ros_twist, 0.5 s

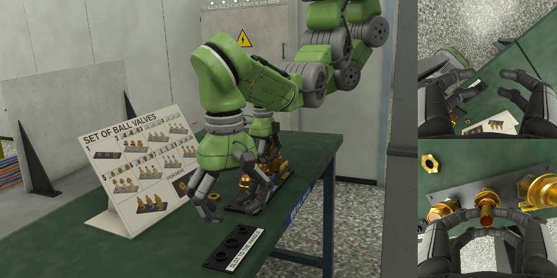R 283 102 98, 0 0 -100, -21 -98 0, 15, tips 18 -16 130, 18 15 130, -18 6 128, -18 -6 128. L 134 642 216, 0 0 -100, 67 74 0, 37, tips 19 27 130, 18 -26 131, -18 -26 130, -18 26 131. Base. Camera -140 1168 532, 48 -83 -29, -87 -48 -8

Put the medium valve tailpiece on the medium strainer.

right_twist: {linear: {x: 0.001, y: 0.000, z: 0.000}, angular: {x: 0.00, y: 0.00, z: 0.00}}
right_gripper: {position: 0.020}
right_thumb: {thumb_x: 0.000, thumb_y: -0.018, thumb_z: 0.006}
right_index: {index_x: 0.000, index_y: 0.024, index_z: 0.008}
right_middle: {middle_x: 0.000, middle_y: 0.014, middle_z: 0.004}
right_ring: {ring_x: 0.000, ring_y: -0.014, ring_z: 0.004}
left_twist: {linear: {x: 0.000, y: 0.000, z: 0.000}, angular: {x: 0.00, y: 0.00, z: 0.00}}
left_gripper: {position: 0.037}
left_thumb: {thumb_x: 0.000, thumb_y: 0.000, thumb_z: 0.000}
left_index: {index_x: 0.000, index_y: 0.000, index_z: 0.000}
left_middle: {middle_x: 0.000, middle_y: 0.000, middle_z: 0.000}
left_ring: {ring_x: 0.000, ring_y: 0.000, ring_z: 0.000}
cmd_vel: {linear: {x: 0.000, y: 0.000}, angular: {z: 0.000}}
